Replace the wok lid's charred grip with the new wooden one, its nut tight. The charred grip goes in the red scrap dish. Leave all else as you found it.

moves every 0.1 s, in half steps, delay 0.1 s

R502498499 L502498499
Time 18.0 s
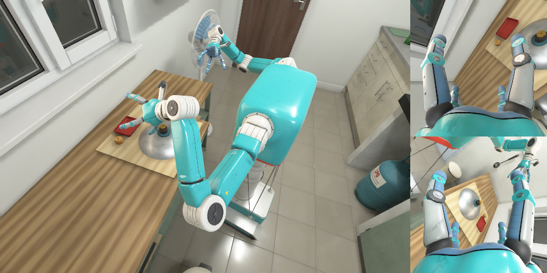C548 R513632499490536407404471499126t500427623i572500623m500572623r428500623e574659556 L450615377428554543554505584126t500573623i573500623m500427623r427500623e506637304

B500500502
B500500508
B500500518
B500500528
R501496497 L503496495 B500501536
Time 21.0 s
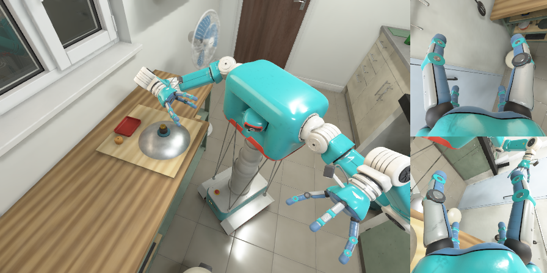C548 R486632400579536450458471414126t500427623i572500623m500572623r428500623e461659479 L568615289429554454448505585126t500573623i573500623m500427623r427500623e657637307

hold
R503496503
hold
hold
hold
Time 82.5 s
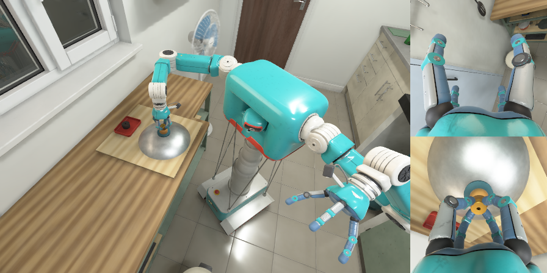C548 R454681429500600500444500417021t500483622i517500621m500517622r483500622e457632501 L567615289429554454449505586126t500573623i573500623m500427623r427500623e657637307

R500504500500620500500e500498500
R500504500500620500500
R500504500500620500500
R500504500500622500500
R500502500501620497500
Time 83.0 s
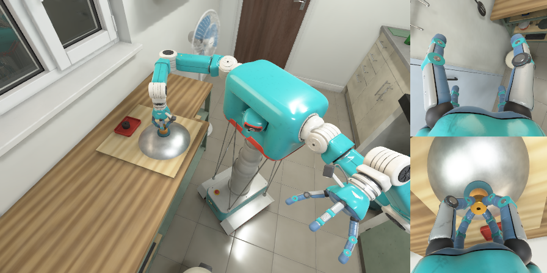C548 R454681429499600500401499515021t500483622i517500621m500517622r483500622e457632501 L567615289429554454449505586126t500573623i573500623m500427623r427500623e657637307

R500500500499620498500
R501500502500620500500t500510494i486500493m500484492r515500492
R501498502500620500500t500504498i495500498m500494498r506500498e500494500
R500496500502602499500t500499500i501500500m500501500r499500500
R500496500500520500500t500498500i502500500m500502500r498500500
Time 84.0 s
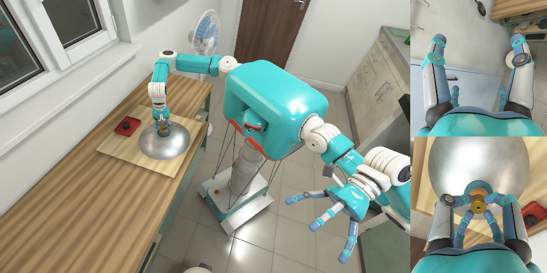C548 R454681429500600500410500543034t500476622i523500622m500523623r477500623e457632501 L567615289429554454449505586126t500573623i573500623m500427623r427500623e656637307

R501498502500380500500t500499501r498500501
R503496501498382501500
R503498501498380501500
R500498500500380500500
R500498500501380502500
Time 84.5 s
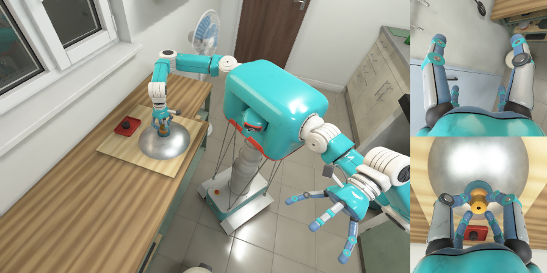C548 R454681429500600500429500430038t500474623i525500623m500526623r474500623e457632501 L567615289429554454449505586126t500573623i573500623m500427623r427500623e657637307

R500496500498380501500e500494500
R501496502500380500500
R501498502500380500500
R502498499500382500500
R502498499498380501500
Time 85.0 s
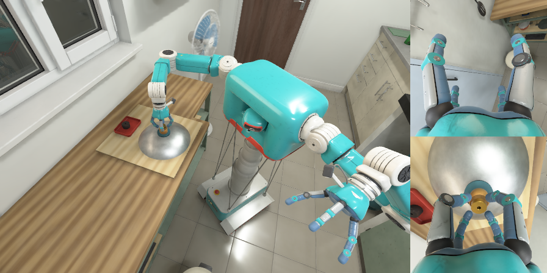C548 R454681429500600500521500402038t500474623i525500623m500526623r474500624e457631501 L567615289429554454449505586126t500573623i573500623m500427623r427500623e657637307

R503498501498380501500
R501498502501380502500
R500496500501380502500e499494498
R500496500500380500500
R501498502500380500500
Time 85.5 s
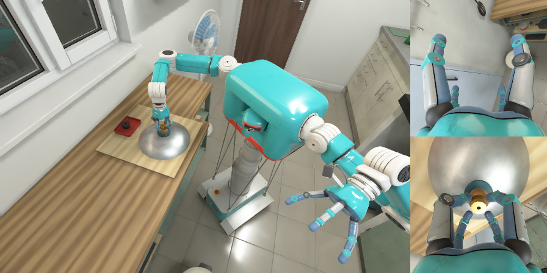C548 R454681429500600500597500476038t500474623i525500623m500526623r474500624e457632501 L567615289429554454449505586126t500573623i573500623m500427623r427500623e657637307

R503498501498382501500
R502498499498380501500
R500498500500380500500t500505500i497500501m500497501r505500500
R501498502500380500500i496500501m500491501r506500500e500494500
R503496501500390500500t500505500i495500500m500496500r506500500
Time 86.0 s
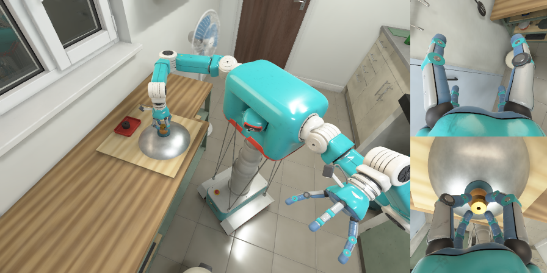C548 R454681429500600500564500577035t500476623i525500623m500525623r476500624e457632501 L567615289429554454449505586126t500573623i573500623m500427623r427500623e657637307

R503496501500430500500t500505500i494500500m500494500r506500500
R500498500500474500500t500502500i497500499m500496499r503500499
Rt500507497i490500496m500489496r510500496
Rt500512494i482500491m500481491r518500491
Rt500516492i478500488m500477487r523500487
R500496500498508501500t500510495i486500493m500484492r516500492
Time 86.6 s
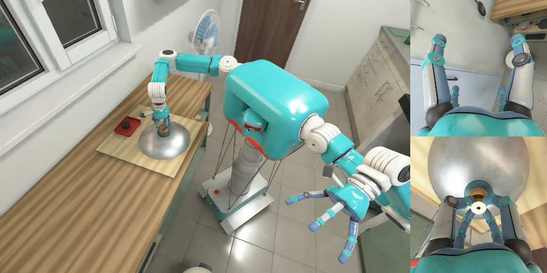C548 R454681429500600500527499596022t500482623i518500622m500518623r482500623e457631501 L567615289429554454449505586126t500573623i573500623m500427623r427500623e657637307

R503498501500550500500
R503500501500594500500
R503502501500614500500
R501502502500618500500
R500504500502620499500t500511494i484500492m500482491r517500491
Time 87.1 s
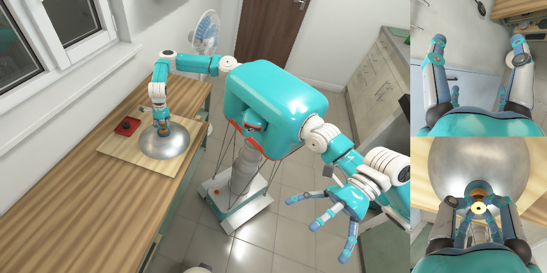C548 R454681429500600500575500566021t500482622i518500622m500517623r483500623e457632501 L567615289429554454449505586126t500573623i573500623m500427623r427500623e657637307

R500506500502622499500t500513493i482500490m500480489r519500489e499498498
R501504502500620500500t500514493i480500489m500478488r521500488
R501504502500620500500
R501504502501620497500
R501504502501620497500
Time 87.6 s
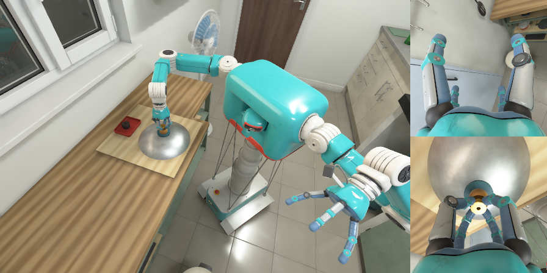C548 R454681429500600500592500462021t500483622i517500622m500517623r483500622e457632501 L567615289429554454449505586126t500573623i573500623m500427623r427500623e657637307

R503504501502620499500
R503504501502620499500
R503504501500620500500e500500500
R503504501500620500500
R503504501501620497500
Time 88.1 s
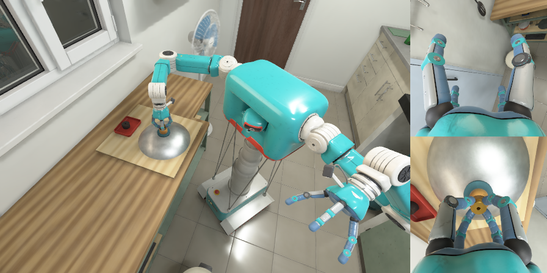C548 R453682429500600500506500400021t500483622i517500622m500517623r483500622e457632501 L567615289429554454449505586126t500573623i573500623m500427623r427500623e656637307

R501504502501620497500
R503504501500620500500
R503504501500620500500
R503504501501618497500e500498500
R502504499501618497500
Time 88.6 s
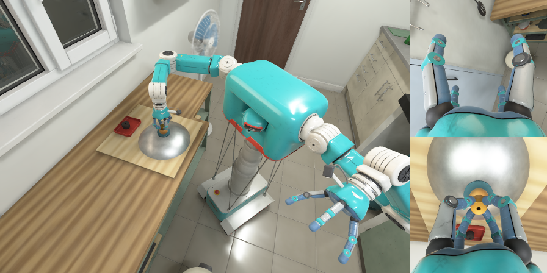C548 R453682429499600500413499451021t500483622i517500622m500517623r483500622e457633501 L567615289429554454449505586126t500573623i573500623m500427623r427500623e656637307

R502504499500620500500
R503504501500620500500
R503502501500620500500
R502500499501620497500t500510495i485500493m500483491r516500492
R500498500499620498500t500504499i495500498m500494498r506500498
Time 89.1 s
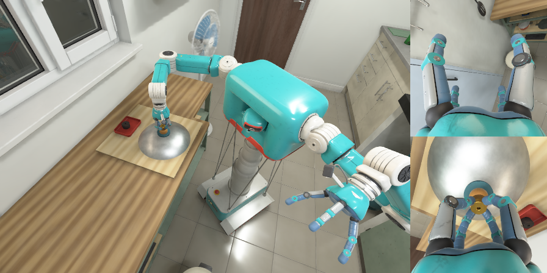C548 R454682429499600500424500565021t500483622i517500622m500517623r483500622e457633501 L567615289429554454449505586126t500573623i573500623m500427623r427500623e657637307

R500496500500604500500t500499500i501500500m500501500r499500500e500498500
R503496501500522500500t500498500i502500500m500502500r498500500
R502496499500432500500t500497500i503500500m500503500r497500500
R500496500500390500500t500496500i504500500m500504500r496500500
R500496500498382501500t500494500i506500500m500507500r494500500
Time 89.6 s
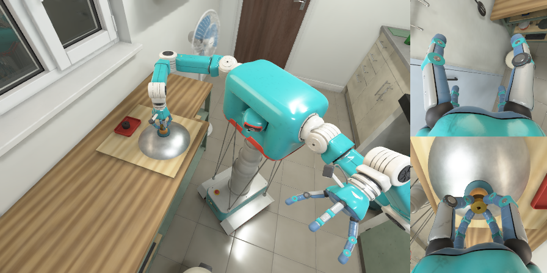C548 R454681429500600500446500584027t500480623i521500623m500520623r480500623e457633501 L567615289429554454449505586126t500573623i573500623m500427623r427500623e657637307

R501498502498380501500t500496500i505500500e500494500
R501498502500380500500t500497500m500504500
R502498499500380500500m500501500
R502498499498380501500
R503498501498380501500
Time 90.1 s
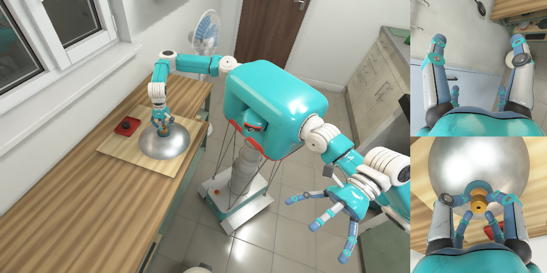C548 R454681429500600500402500478039t500474623i526500623m500526623r474500623e457633501 L567615289429554454449505586126t500573623i573500623m500427623r427500623e656637307

R501496502500380500500
R500496500501380502500
R500498500500380500500e499496498
R503498501500380500500
R501498502498380501500
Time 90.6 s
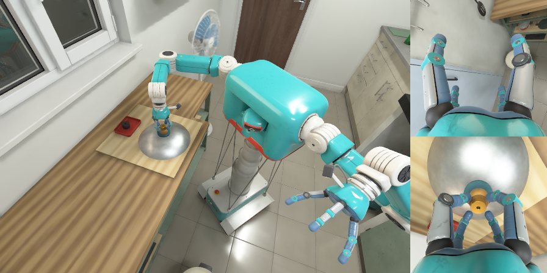C548 R453681429500600500477500403039t500474623i526500623m500526623r474500623e457632501 L567615289429554454449505586126t500573623i573500623m500427623r427500623e656637307

R500498500498380501500
R500498500500380500500
R502496499500380500500e499494498
R503496501500380500500
R501496502499380503500
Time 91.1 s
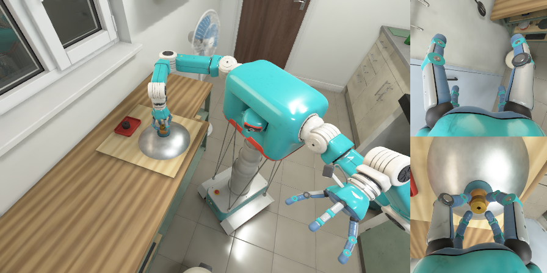C548 R454681429501600500570500428039t500474623i526500623m500526623r474500623e457632501 L567615289429554454449505586126t500573623i573500623m500427623r427500623e656637307

R501498502498380501500
R501498502500380500500
R502498499500380500500
R502498499498380501500e500494500
R500498500498382501500t500503500i497500500m500496500r504500500
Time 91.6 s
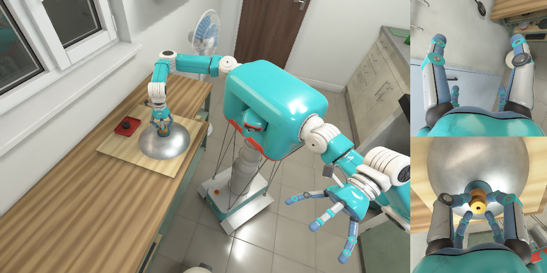C548 R454681429500600500595500531039t500474623i526500623m500526623r474500623e457633501 L567615289429554454449505586126t500573623i573500623m500427623r427500623e656637307

R501496502501380502500t500504500i491500500m500495500r505500500
R501498502501388502500t500504500m500495500
R503498501500430500500t500504500i496500500m500495500r505500500
Rt500504500i496500500m500495500r505500500
R502498499500496500500t500504500i501500500
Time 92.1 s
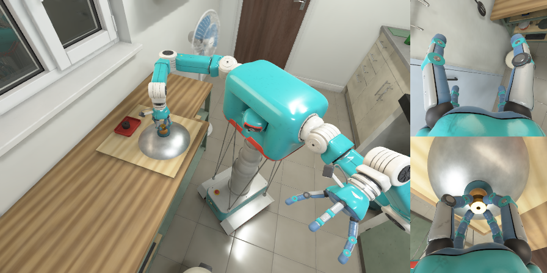C548 R454681429500600500527500596028t500479623i520500623m500521623r479500623e457632501 L567615289429554454449505586126t500573623i573500623m500427623r427500623e656637307

Rt500501500i497500499m500497499r503500499
Rt500506497i489500495m500490495r510500495
R500498500500508500500t500510494i482500491m500483491r516500491
R500500500500550500500t500510495i483500492m500484492r515500492
R500500500500594500500m500485493
